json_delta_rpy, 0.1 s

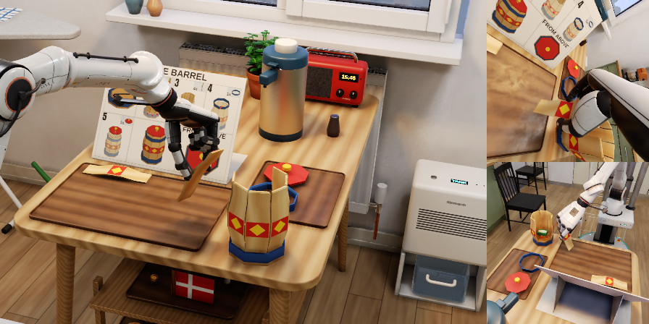R 683 -251 904, -21 -29 -93, 92 -37 -9, 32, tips 22 31 176, 21 103 178, 9 64 89, -14 60 80, -31 60 72. Base. Camera -829 -774 1772, 85 23 -47, 28 -96 4

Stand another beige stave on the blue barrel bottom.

{"arm": {"position": {"x": -3.7, "y": -18.8, "z": 1.2}, "rotation": {"roll": -5.9, "pitch": 1.6, "yaw": -1.7}, "grip": 0.12}}
